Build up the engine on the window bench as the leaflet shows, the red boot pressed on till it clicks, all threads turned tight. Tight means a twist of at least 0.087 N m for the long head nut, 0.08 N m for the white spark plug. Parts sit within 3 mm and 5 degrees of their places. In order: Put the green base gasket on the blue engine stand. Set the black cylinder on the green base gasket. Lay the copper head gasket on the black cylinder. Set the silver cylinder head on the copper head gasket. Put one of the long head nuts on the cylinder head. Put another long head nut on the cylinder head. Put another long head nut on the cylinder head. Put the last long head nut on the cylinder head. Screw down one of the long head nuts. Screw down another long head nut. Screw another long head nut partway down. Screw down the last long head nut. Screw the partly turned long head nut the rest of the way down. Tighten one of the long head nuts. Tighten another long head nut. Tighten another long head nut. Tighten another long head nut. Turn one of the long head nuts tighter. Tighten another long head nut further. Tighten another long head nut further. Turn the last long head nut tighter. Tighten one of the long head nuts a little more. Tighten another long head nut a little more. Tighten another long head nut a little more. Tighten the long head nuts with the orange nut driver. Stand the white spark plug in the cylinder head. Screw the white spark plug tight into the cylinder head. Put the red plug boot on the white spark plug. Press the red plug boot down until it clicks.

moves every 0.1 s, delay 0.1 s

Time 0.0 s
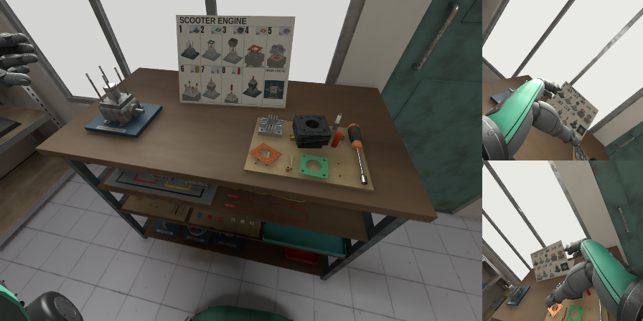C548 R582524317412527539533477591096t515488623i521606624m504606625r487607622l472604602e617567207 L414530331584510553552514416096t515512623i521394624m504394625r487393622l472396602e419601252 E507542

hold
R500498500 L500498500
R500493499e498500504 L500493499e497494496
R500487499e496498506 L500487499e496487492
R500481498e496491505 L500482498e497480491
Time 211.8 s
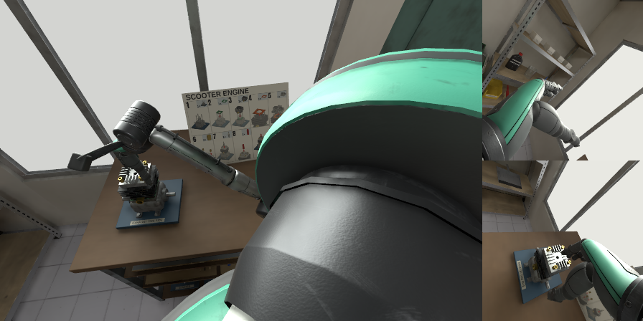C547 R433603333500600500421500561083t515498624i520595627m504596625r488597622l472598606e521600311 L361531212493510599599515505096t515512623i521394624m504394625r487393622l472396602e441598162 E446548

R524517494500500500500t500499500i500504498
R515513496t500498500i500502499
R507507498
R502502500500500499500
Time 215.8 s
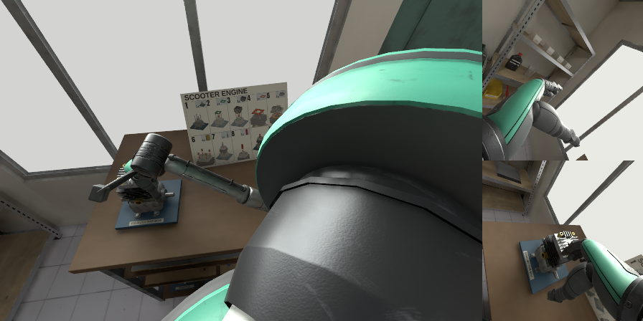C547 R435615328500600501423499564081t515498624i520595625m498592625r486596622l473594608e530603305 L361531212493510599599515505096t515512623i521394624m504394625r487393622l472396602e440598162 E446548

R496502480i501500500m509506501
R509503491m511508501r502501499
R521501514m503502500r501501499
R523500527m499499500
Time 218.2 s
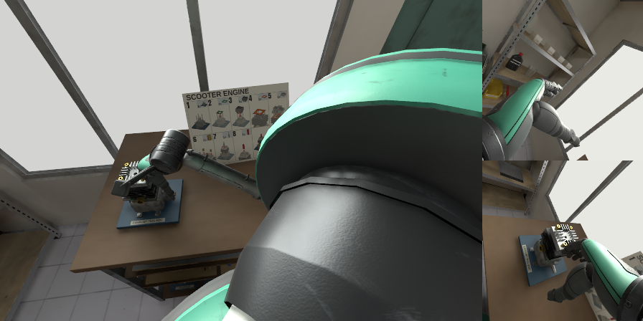C547 R443616331500600500421500561083t515498624i521596625m504596625r487597621l473594607e540601306 L361531212493510599599514505096t515512623i521394624m504394625r487393622l472396602e442598163 E446548

R485499500
R484499491
R483500485
R482501481i502510499m502503500
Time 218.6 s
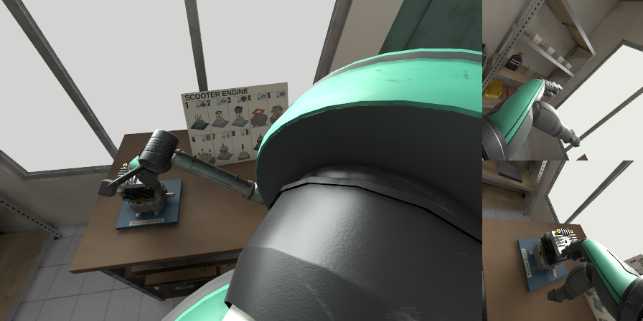C547 R437615329500600500421500562078t515498624i520589626m502592625r487597621l473594607e533602306 L361531212493510599599515505096t515512623i521394624m504394625r487393622l472396602e440598162 E446548

R483502479m502505500
R484502476i500501500m506506501
R495502480m510508501r502500500
R511503495i500498500
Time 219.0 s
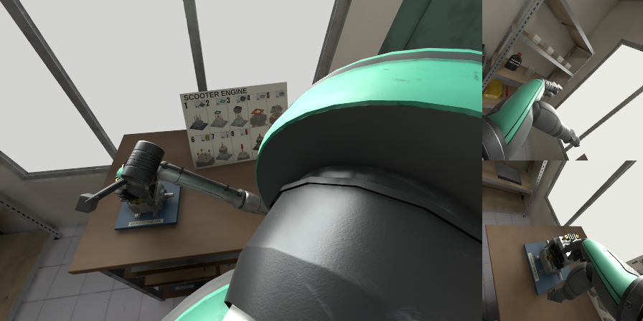C547 R433615322499600501423499563083t515498624i521597625m502595625r485594621l473594607e528603303 L361531212493510599599515505096t515512623i521394624m504394625r487393622l472396602e440598162 E446548

R522501515m501500500r501501500
R524499529500499500500
R513499527
R497500516m499499500
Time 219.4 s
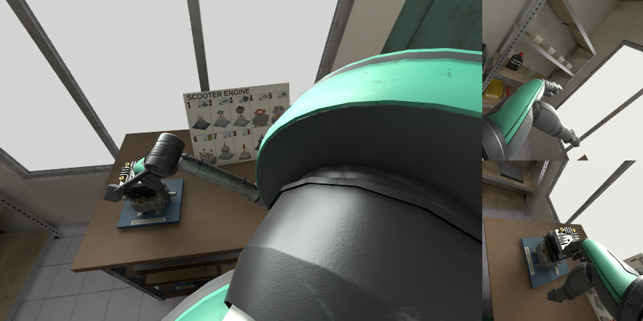C547 R442615330500600501421500562083t515498624i521596625m505597626r487596621l473594607e538602305 L361531212493510599599514505096t515512623i521394624m504394625r487393622l472396602e442598163 E446548

R486500501
R483500489
R482500482i502505500
R481501479i503509499
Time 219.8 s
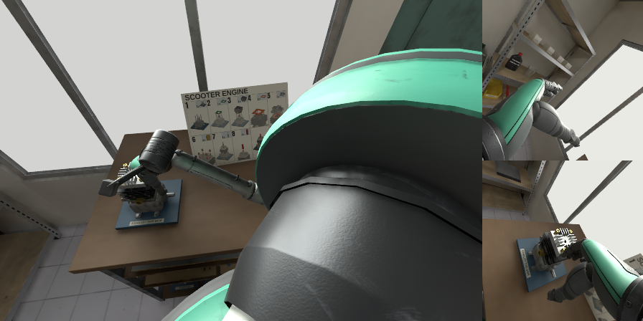C547 R437615330500600501422499563078t515498624i519588626m501593626r487596621l473594607e534602306 L361531212493510599599515505096t515512623i521394624m504394625r487393622l472396602e441598162 E446548

R483502480i502508499m502504500
R484502476i501501500m505506500
R495502480m508508500r502501500
R511503496i500499500m505505500r502502500l500502499
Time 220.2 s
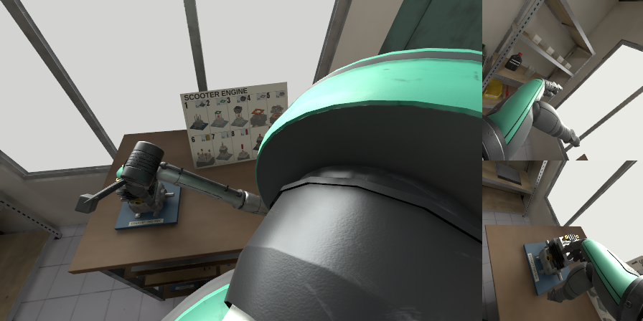C547 R433615322499600502423498564083t515498624i522597625m502595625r484594621l472594607e528603303 L361531212493510599599515505096t515512623i521394624m504394625r487393622l472396602e440598162 E446548

R523501515m502500500r502501500
R525499528m500499500
R513499526r501500500
R497500516m499499500l499503499
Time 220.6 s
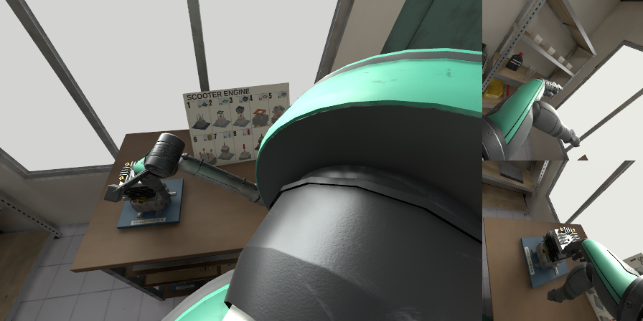C547 R442615330500600501421500562084t515498624i521596625m505597625r488596621l473594607e538602305 L361531212493510599599515505096t515512623i521394624m504394625r487393622l472396602e441598162 E446548

R486500501
R483500490
R482500482
R481501478i502508499
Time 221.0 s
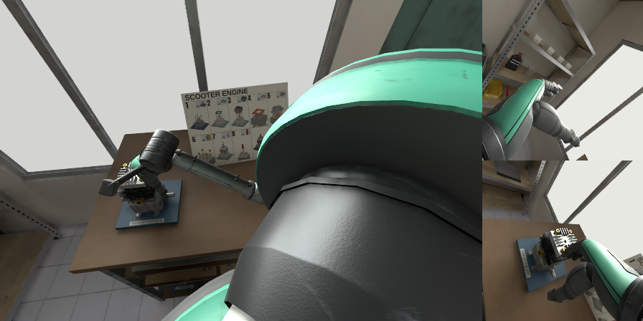C547 R437615330500600501422499563078t515498624i518588626m501593625r488596621l472597606e534602306 L361531212493510599599515505096t515512623i521394624m504394625r487393622l472396602e441598162 E446548

R482502479i503509499m503504500
R484502476i501502500
R496503482i501499500m508509500
R513503496m502503500r502503500
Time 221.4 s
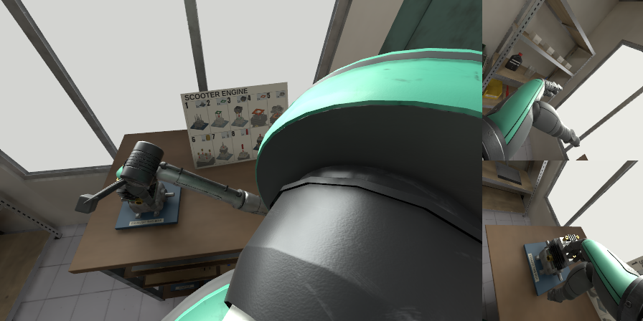C547 R433615322499600501422498563084t515498624i522598625m504596625r486594622l472597606e528603303 L361531212493510599599515505096t515512623i521394624m504394625r487393622l472396602e440598162 E446548

R524501516m499500500r501502500
R525499528m499499500r500501500e524493512
R512499526m499499500r501500500
R496499516
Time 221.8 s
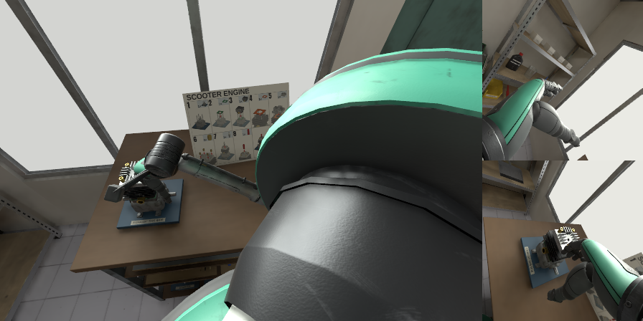C547 R442615330500600501421500562083t515498624i521596625m504596625r487597622l472597606e538602306 L361531212493510599599515505096t515512623i521394624m504394625r487393622l472396602e441598162 E446548

R486500501
R483500489
R482500482i502504500
R481501479i502509499
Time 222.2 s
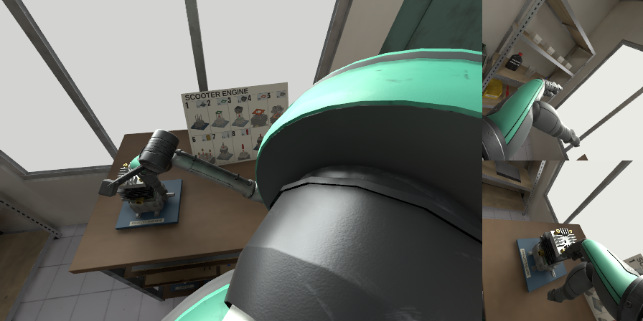C547 R437615330500600501422499563078t515498624i519588626m501593625r488596622l472597606e534601307 L361531212493510599599515505096t515512623i521394624m504394625r487393622l472396602e441598162 E446548

R483502480i502508499
R484502476i501501500m505506501
R496503482i501500500m506509501
R513503496m503503500r502504500
